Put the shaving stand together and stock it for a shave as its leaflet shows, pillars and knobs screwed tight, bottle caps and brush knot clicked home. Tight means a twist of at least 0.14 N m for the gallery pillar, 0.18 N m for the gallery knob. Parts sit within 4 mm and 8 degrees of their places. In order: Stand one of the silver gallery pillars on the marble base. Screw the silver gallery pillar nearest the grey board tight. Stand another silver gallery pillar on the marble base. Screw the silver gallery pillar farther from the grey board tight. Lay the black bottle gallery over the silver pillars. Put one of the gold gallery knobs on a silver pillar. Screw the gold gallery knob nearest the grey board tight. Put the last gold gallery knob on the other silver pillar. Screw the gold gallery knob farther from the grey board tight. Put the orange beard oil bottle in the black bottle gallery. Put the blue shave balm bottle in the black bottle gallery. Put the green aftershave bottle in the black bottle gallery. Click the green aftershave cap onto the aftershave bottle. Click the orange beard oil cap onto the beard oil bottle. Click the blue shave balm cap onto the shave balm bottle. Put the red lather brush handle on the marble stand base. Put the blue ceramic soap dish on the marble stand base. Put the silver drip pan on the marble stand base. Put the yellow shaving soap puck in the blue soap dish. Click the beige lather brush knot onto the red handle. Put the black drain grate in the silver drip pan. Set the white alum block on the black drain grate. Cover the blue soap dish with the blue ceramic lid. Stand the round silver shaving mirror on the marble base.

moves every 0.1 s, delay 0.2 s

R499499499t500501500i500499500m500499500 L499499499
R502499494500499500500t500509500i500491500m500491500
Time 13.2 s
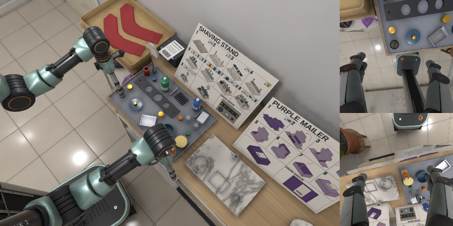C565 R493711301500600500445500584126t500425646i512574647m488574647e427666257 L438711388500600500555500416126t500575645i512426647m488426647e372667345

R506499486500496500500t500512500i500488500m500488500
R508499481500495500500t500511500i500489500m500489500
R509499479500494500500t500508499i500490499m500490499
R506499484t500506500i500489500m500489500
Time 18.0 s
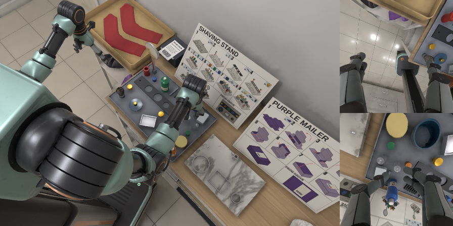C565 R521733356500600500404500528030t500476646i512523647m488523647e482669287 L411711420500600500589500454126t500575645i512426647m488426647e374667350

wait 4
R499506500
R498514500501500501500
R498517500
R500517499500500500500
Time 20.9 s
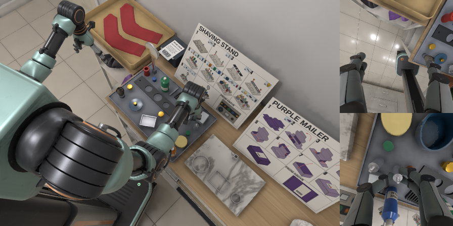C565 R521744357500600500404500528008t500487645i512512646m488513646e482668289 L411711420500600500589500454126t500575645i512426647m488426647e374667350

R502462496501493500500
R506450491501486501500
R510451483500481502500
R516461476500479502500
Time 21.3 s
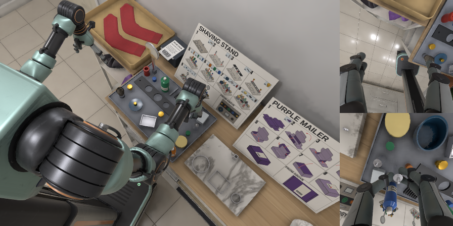C565 R521733356500600501402499520008t500487645i512512646m488513646e483669284 L411711420500600500589500454126t500575645i512426647m488426647e374667350

R522478467499477502500
R527494459499474502500
R529510455499473502500
R529523455500475502500
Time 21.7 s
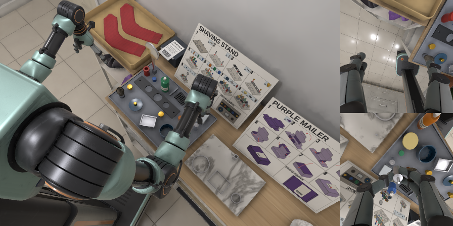C565 R529720344497600500401497488008t500487645i512512646m488513646e495666272 L411711420500600500589500454126t500575645i512426647m488426647e374667350

R524529462500479502500
R517528473500486501500
R509521484500492500500
R503509493
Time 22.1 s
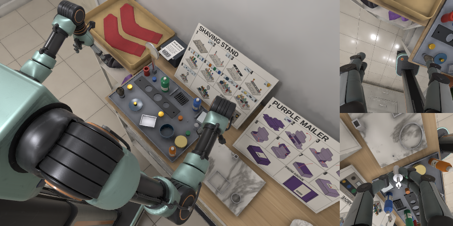C565 R540730328494600498410494456008t500487645i512512646m488513646e502662261 L411711419500600500589500454126t500575645i512426647m488426647e374667350

hold
hold
hold
hold
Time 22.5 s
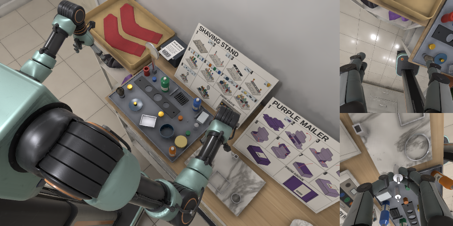C565 R542734325494600498412494452008t500487645i512512646m488513646e503662260 L411711420500600500589500454126t500575645i512426647m488426647e374667350

hold
hold
R498499501
hold
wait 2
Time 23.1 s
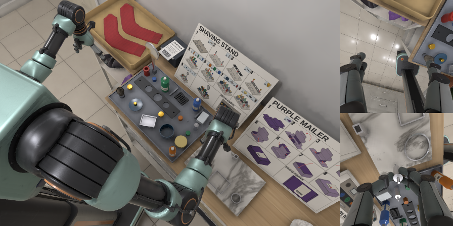C565 R542734325494600498412494452008t500487645i512512646m488513646e502662260 L411711420500600500589500454126t500575645i512426647m488426647e374667350

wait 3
R501504499
R502510499
R501511499
R500508499
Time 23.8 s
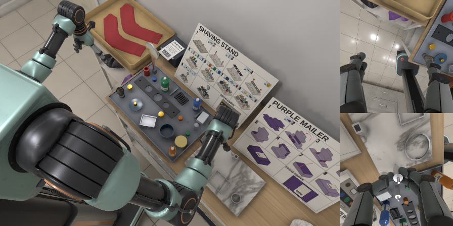C565 R542735325494600498412494453008t500487645i512512646m488513646e502662261 L411711420500600500589500454126t500575645i512426647m488426647e374667350

R499506499
R499506499
R499506499
R499505499
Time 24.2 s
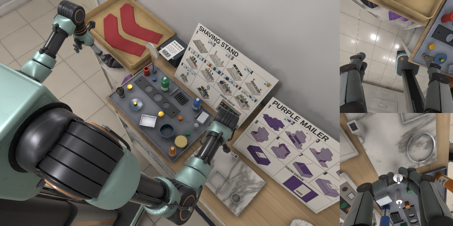C565 R543739325494600498412494452008t500487645i512512646m488513646e501663262 L411711420500600500589500454126t500575645i512426647m488426647e374667350

R499503500
Rt500523488m500479490
hold
hold
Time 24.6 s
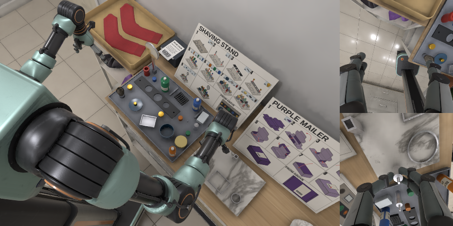C565 R542741325494600498412494452008t500487644i512512646m488513646e501663263 L411711420500600500589500454126t500575645i512426647m488426647e374667350

R500500498500523500500
R500500497500547500500
R499500496500558500500
R499500496500559500500
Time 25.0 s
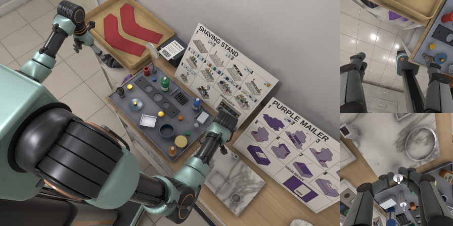C565 R542741325494600500402494483008t500487644i512512646m488513646e501663262 L411711420500600500589500454126t500575645i512426647m488426647e374667350

R498500496500558500500
R498500496500557500500
R498500497499557500500
R497500497499557500500
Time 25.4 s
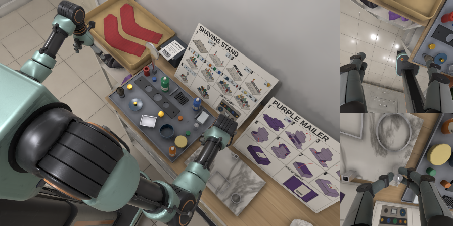C565 R542741324496600504421494561008t500487644i512512646m488513646e501662258 L411711420500600500589500454126t500575645i512426647m488426647e374667350

R497500497500555500500
R496500498500557500500
R496500498500557500500
R496500499500556500500
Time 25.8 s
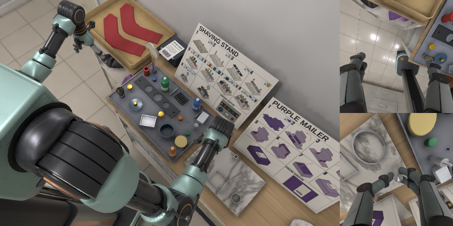C565 R542741324500600506491494599008t500487644i512512646m488513646e499663256 L411711420500600500589500454126t500575645i512426647m488426647e374667350

R496500499500557500500
R496500500500558500500
R497500500500558500500
R497500501500559500500
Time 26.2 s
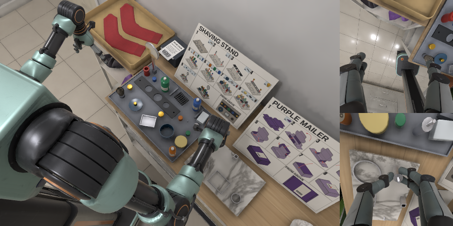C565 R541741324505600504567494574008t500488644i512512646m488513646e497664256 L411711420500600500589500454126t500575645i512426647m488426647e374667350

R498500501500559500500
R498500501500558500500
R499500501500559500500
R499500501500559500500
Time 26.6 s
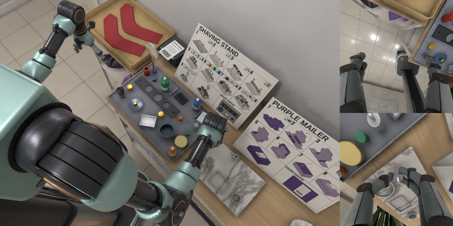C565 R541741325506600499600494498008t500488644i512512646m488513646e496665260 L411711420500600500589500454126t500575645i512426647m488426647e374667350

R500500501500559500500
R500500501500560500500
R501500500500559500500
R501500500500559500500
